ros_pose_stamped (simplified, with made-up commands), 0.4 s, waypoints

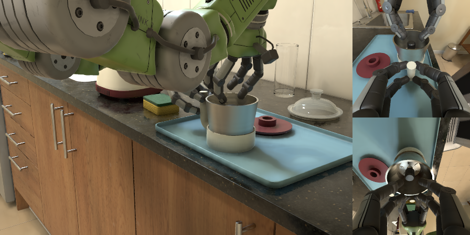R 462 -30 119, 8 36 -93, -98 20 -1, 30, tips 18 -23 146, 18 23 147, -18 22 147, -18 -22 146. L 477 54 73, -13 -85 -50, -99 15 0, 7, tips 19 12 146, 18 -12 146, -18 -11 146, -18 11 146. Base. Camera -192 -585 333, 65 70 -30, 73 -68 -1
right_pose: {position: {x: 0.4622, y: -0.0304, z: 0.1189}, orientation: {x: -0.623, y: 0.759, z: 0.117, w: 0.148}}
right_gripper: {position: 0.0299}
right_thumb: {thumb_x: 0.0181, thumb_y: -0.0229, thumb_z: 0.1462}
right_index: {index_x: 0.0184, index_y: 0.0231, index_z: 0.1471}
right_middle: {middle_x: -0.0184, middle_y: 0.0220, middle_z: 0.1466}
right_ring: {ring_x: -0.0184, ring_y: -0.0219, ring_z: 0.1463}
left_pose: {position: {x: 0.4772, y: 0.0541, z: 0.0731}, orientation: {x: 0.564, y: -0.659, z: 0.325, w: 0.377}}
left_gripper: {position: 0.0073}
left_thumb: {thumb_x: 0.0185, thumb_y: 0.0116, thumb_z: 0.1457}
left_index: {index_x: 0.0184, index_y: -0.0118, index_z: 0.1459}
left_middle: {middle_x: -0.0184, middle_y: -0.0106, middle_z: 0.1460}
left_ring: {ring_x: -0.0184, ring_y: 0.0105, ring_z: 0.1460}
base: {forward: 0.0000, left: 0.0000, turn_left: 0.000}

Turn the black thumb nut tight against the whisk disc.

right_pose: {position: {x: 0.4561, y: -0.0296, z: 0.1043}, orientation: {x: -0.836, y: 0.516, z: 0.159, w: 0.097}}
right_gripper: {position: 0.0296}
right_thumb: {thumb_x: 0.0185, thumb_y: -0.0231, thumb_z: 0.1463}
right_index: {index_x: 0.0184, index_y: 0.0235, index_z: 0.1462}
right_middle: {middle_x: -0.0184, middle_y: 0.0218, middle_z: 0.1459}
right_ring: {ring_x: -0.0184, ring_y: -0.0222, ring_z: 0.1464}
left_pose: {position: {x: 0.4769, y: 0.0541, z: 0.0731}, orientation: {x: 0.564, y: -0.657, z: 0.326, w: 0.379}}
left_gripper: {position: 0.0000}
left_thumb: {thumb_x: 0.0184, thumb_y: 0.0063, thumb_z: 0.1434}
left_index: {index_x: 0.0204, index_y: -0.0038, index_z: 0.1428}
left_middle: {middle_x: -0.0174, middle_y: -0.0058, middle_z: 0.1439}
left_ring: {ring_x: -0.0164, ring_y: 0.0057, ring_z: 0.1438}
base: {forward: -0.0001, left: 0.0000, turn_left: 0.000}
